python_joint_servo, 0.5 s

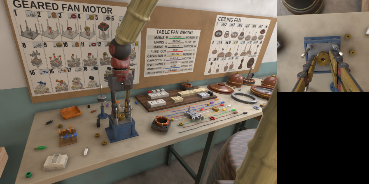R joints -50 21 37 86 1 37 24, 394 434 98, -3 -1 -100, -42 91 0, 33. Torso joints 267. Camera -174 368 459, 91 -1 -41, 1 -100 4
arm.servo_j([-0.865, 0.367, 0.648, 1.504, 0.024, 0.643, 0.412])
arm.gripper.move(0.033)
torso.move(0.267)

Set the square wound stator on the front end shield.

arm.servo_j([-0.866, 0.359, 0.643, 1.506, 0.023, 0.653, 0.414])
arm.gripper.move(0.048)
